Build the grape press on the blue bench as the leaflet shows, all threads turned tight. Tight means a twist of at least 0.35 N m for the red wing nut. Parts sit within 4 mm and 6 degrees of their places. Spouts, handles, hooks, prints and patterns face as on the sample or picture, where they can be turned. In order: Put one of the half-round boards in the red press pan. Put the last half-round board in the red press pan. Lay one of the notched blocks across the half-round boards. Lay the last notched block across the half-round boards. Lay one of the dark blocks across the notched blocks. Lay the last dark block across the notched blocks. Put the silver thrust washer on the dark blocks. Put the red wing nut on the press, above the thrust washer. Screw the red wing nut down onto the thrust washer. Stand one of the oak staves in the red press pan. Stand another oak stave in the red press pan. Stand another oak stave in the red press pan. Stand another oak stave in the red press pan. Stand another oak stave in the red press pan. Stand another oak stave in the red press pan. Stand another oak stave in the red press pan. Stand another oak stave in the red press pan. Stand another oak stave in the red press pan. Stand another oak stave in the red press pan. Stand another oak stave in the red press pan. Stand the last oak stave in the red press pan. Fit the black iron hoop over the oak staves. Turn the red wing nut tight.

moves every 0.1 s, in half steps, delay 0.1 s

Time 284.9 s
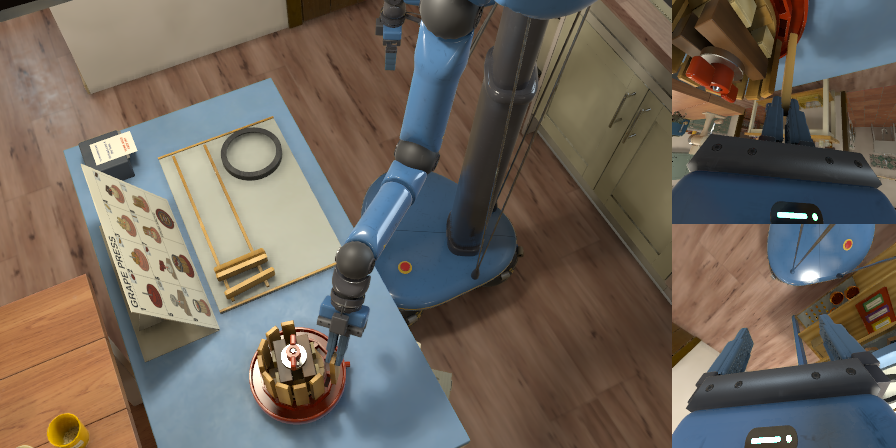C559 R535863607500600500492500400094e614793601 L492845373480577439595499468010e540809479

L500502497
hold
hold
L496504502
L491508505
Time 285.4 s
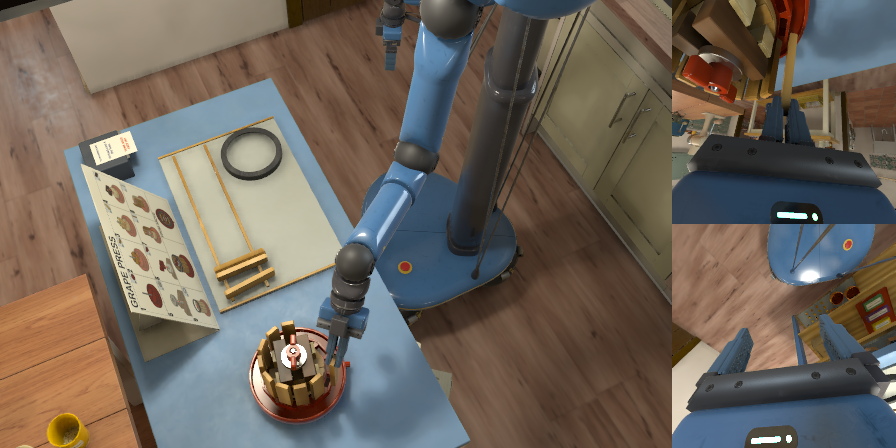C559 R535863607500600500492500400094e614793601 L492845372480577439595500469010e540809478

L484512507
L478516508
L482520506
L489526504
